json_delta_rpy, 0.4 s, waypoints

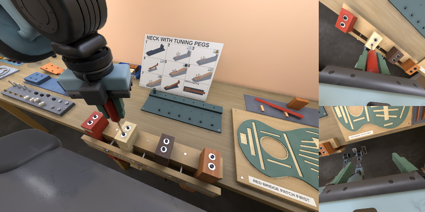R 291 -365 302, 0 0 -100, 0 -100 0, 110. L 320 196 219, 0 1 -100, 38 -93 -1, 26. Base. Head 20 48. Camera 188 27 448, 63 23 -74, 34 -94 0

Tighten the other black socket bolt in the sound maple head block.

{"right": {"position": {"x": 0.1, "y": 0.0, "z": -0.1}}, "left": {"position": {"x": -1.4, "y": 1.3, "z": -0.2}, "rotation": {"roll": -0.2, "pitch": -0.5, "yaw": 49.4}, "grip": 0.00}, "base": {"forward": 0.0, "left": -0.2, "turn_left": 0.0}, "head": {"pan": -0.1, "tilt": 0.0}}
